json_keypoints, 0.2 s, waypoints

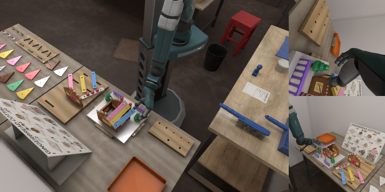R 323 -432 104, -13 -69 -71, 96 -27 8, 51, tips 15 14 124, 21 80 125, 4 80 125. Base. Camera 766 -730 941, -49 37 -79, 53 85 7
{"arm": {"points": [338.8, -348.9, 189.4, 288.6, -421.9, 100.9, 357.0, -441.1, 106.7], "thumb": [15.4, 13.6, 124.3], "index": [21.3, 79.7, 125.2], "middle": [4.0, 80.0, 125.0]}, "base": [0.0, 0.0, 0.000]}

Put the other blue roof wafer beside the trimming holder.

{"arm": {"points": [350.7, -349.8, 208.5, 304.7, -421.3, 119.2, 359.7, -435.1, 119.9], "thumb": [15.4, 19.5, 124.3], "index": [21.3, 71.8, 125.2], "middle": [4.0, 72.1, 125.0]}, "base": [-0.1, 0.0, 0.000]}
